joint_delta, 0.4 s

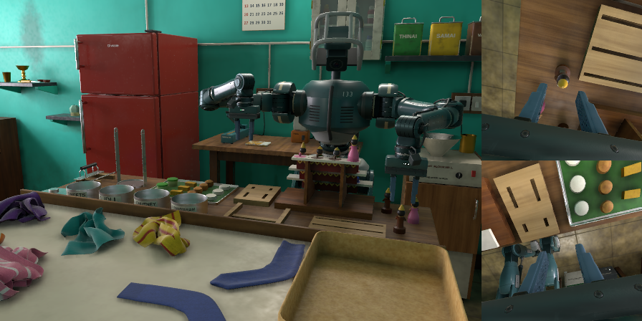R joints 93 72 -72 125 -77 106 -125, 344 -293 212, 0 0 -100, -1 -100 0, 42. L joints 91 39 -93 67 91 -87 28, 578 281 105, 1 0 -100, -1 -100 0, 45. Torso joints 328. Base. Camera 1822 228 475, -92 -33 -22, -34 94 1

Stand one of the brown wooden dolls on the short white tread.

R499501499501499498500500 L445480481465485565477500 T501 B500500500
